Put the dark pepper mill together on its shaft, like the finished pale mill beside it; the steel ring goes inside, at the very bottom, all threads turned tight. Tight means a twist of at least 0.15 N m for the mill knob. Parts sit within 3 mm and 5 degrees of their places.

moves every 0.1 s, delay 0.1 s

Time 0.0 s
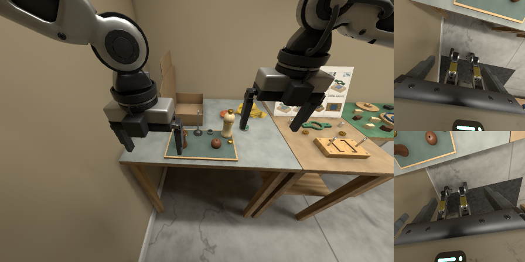C542 R543553311500600500600500493110e606513280 L475563301500600500600500493110e425468269

hold
B501500496
B503500486
B506500473
B509500459
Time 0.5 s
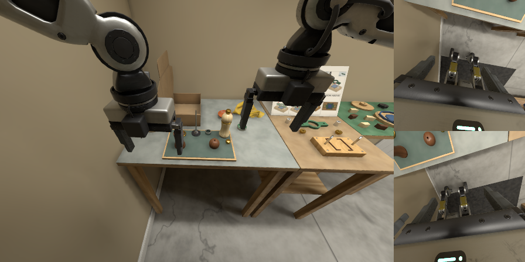C542 R543553311500600500600500493110e606513281 L475563301500600500600500493110e424468268

R501500500 L501500501 B512499448
B514499439
B515499432
R501500500 L501500500 B516499427
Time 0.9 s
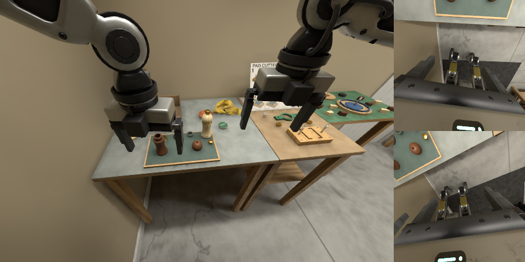C542 R543553311500600500600500493110e607513279 L475563301500600500600500493110e425468269

B516499425
B516499427
B515499431
B514499437
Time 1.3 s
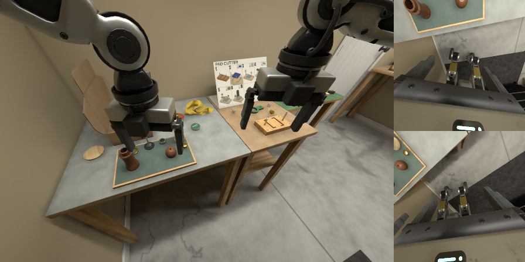C542 R543553311500600500600500493110e605513281 L475563301500600500600500493110e424468266

B512499446
B509500457
R499500500 L499500499 B506500470
B504500483
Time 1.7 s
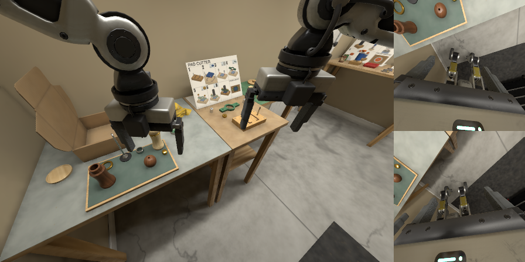C542 R543553311500600500600500493110e606513280 L475563301500600500600500493110e424468267

B502500497
R499500500 L499500500 B501500509
R499500500 B502500521
B504500532
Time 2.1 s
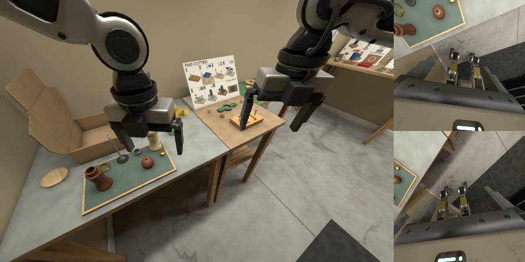C542 R543553311500600500600500493110e607513279 L475563301500600500600500493110e425468269

R499500501 B505500542
B506500551
L499500500 B507500559
B508501566
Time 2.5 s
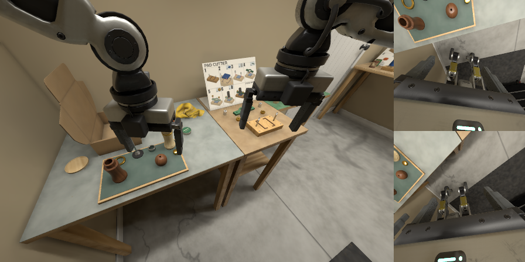C542 R543553311500600500600500493110e607513277 L475563301500600500600500493110e426468270

B509501572
B509501576
B509500578
R500500500 B509500578
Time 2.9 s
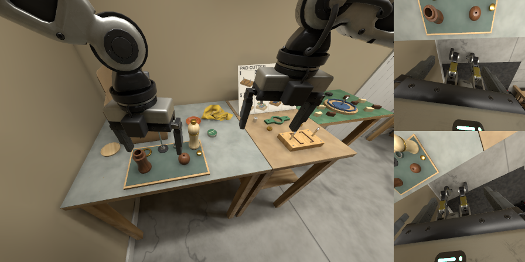C542 R543553311500600500600500493110e608513276 L475563301500600500600500493110e426468270

B509501577
B509501575
B509501570
B508500564
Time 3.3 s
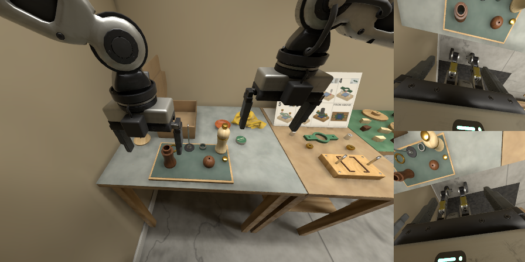C542 R543553311500600500600500493110e608513276 L475563301500600500600500493110e426468270

B507500557
B505500549
B504500539
B503500528
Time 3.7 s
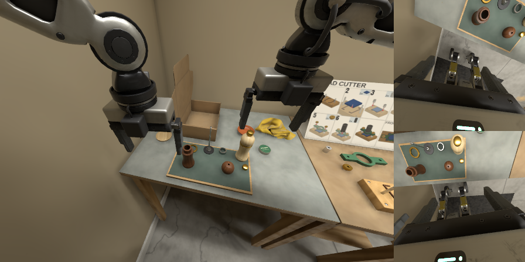C542 R543553311500600500600500493110e607513278 L475563301500600500600500493110e425468269

R501500499 B503500517
L501500500
R501500500
hold
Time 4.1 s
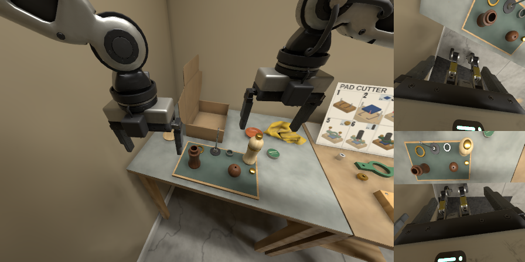C542 R543553311500600500600500493110e606513280 L475563301500600500600500493110e424468268

hold
hold
R498510505503502500460
R496521510507504499460
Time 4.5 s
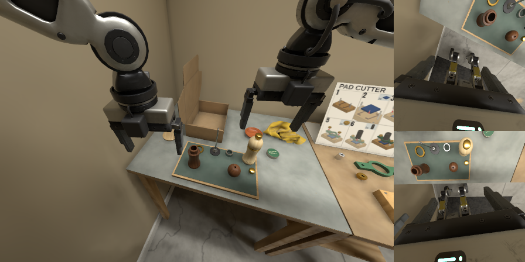C542 R543554311500600501600500493110e606513280 L475563301500600500600500493110e425468269

R494531515511506499460
R492538519514507498472
R492541520515508498500
R492541520515508498500
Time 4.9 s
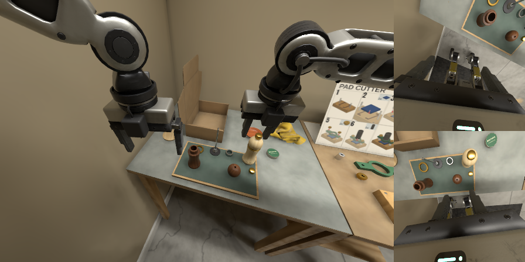C542 R540568318504598517599499483046e606518282 L475563301500600500600500493110e424468269

R493541520515509497500
R493542520515509496500
R492541520515508496500e482516516
R493541520514508496500
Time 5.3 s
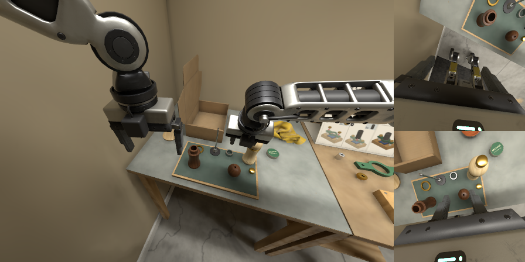C542 R537586327512592537596500471046e601525287 L475563301500600500600500493110e425468269

R494540520514508495500
R494538518513508495500
R495528514510506496500
R497518509507504497500
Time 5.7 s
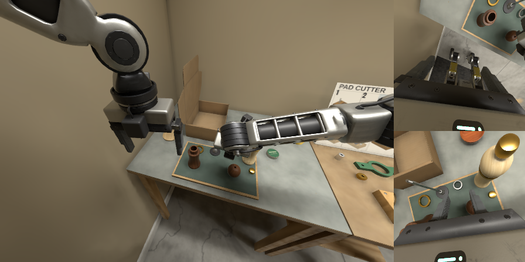C542 R534603334523582552592500460046e590535294 L475564301500600500600500493110e425468269

R499509505504502498500
R500504502
hold
hold
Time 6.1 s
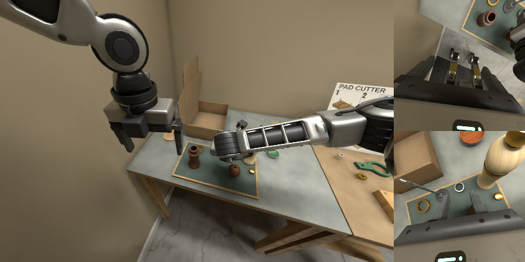C542 R534607336526579555590500457046e586538296 L475564301500600500600500493110e425468269

hold
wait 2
R502509505
R504518511
R507526516
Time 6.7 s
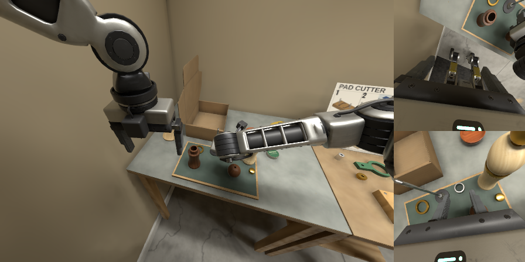C542 R534610338526579555590500457046e586539296 L475564301500600500600500493110e425468269

R508528518501500500500
R507524515
R505517511
R503510506
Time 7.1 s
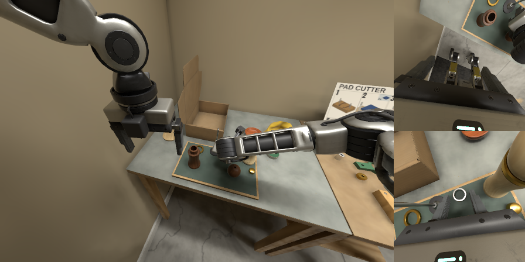C542 R537620345527579556590500457046e585545296 L475564301500600500600500493110e425468269

R501505501
hold
R500500500
R500500500500500500460
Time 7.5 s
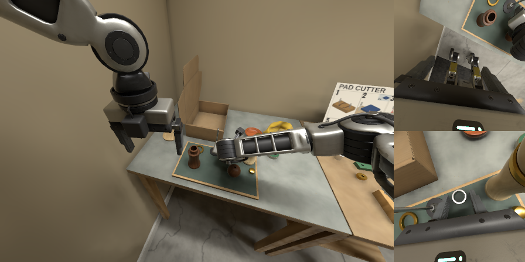C542 R538622346527579556590500457046e584546296 L475564301500600500600500493110e425468269

R500500500500500500460
R500500500500500500461
hold
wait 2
R499488500500497500500
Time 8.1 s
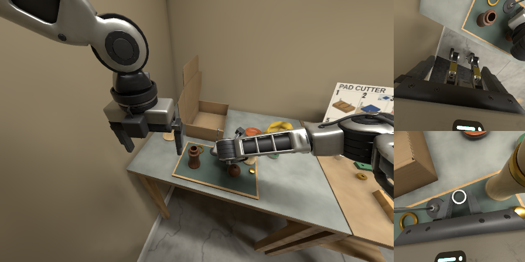C542 R538622346527579556590500457033e584546296 L475564301500600500600500493110e425468269

R498477501500493500500
R498471501500490500500
R497470501500488500500
R495464502500486500500
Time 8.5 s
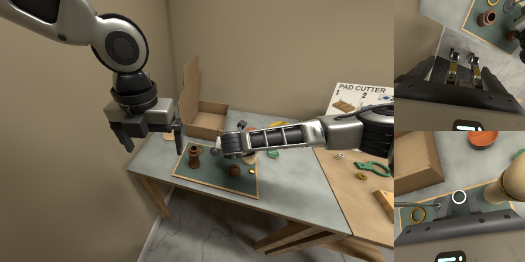C542 R537612346520579559595500468033e588541295 L475564301500600500600500493110e425468269

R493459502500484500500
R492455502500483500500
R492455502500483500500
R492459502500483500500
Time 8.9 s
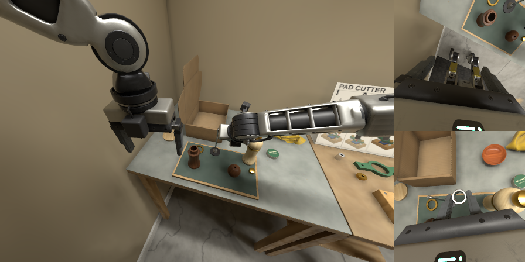C542 R534594347505579562600500492033e595530292 L475564301500600500600500493110e425468269

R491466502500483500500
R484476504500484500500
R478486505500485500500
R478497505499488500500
